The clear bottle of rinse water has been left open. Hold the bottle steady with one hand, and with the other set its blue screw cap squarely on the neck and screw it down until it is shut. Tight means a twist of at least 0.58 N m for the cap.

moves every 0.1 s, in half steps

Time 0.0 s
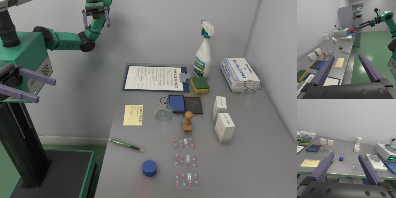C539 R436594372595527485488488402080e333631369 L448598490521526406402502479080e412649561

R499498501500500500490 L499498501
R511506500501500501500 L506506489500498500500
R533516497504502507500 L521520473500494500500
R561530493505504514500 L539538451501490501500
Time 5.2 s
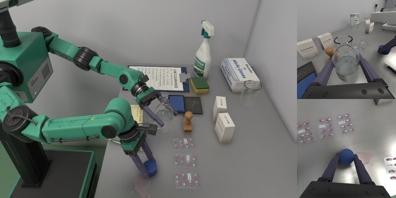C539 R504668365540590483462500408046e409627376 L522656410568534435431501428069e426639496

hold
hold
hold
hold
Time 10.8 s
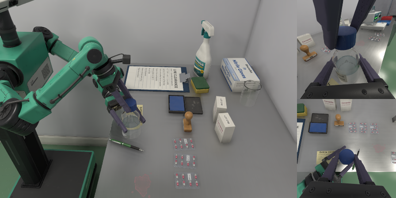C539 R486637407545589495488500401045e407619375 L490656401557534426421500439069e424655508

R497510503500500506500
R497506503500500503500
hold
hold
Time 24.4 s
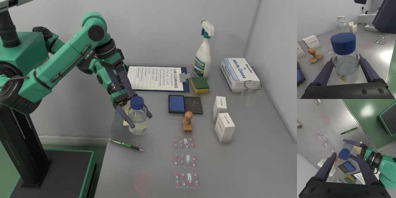C539 R482621407535593494438528573066e409605382 L499651403561535428424500435069e426650506

R470470506490486471500 L579492530499492499500
R463474507490486471500 L579496530499492499500
R461478508490488474500 L574502530499490499500
R466486507491490478500 L556510525499490499500
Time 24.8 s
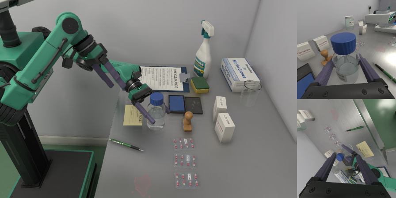C539 R476616408555583491439547564066e401608373 L516652409565534432427500431069e427643501

R476492506494494484500 L536518519500492500500
R486496505 L518518511501494499500
L504512507
L497504506500496500500
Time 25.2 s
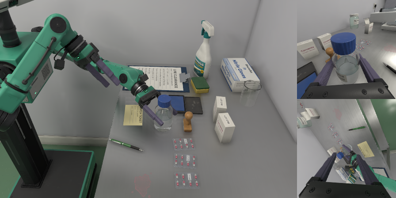C539 R473615409561579491441553561066e398609370 L522656410568534435430501428069e427640498

hold
L496498504500500500500
hold
hold
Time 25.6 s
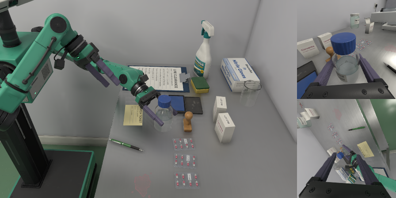C539 R473615409561579491441553561066e398609370 L522656411568534435431500428069e427640498

L496498504500500500511
hold
hold
R497498503499498499500
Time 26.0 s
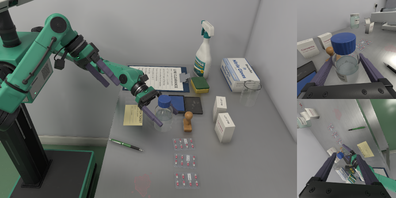C539 R473615409561579491441553561066e398609370 L522656411568534435431500428080e427640498

L494498505
R499498501500500500500 L487492512
L475486523
L457476539
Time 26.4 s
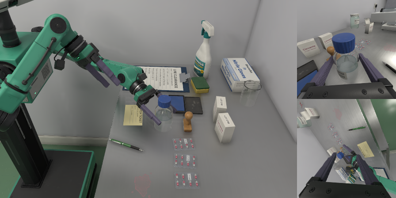C539 R473615409561579491441553561066e398609370 L520655413568534435431501428080e428643503

L443468550e500546574
R496496504 L438464554503500503500
L444464551508500509500
L451466545515502516500
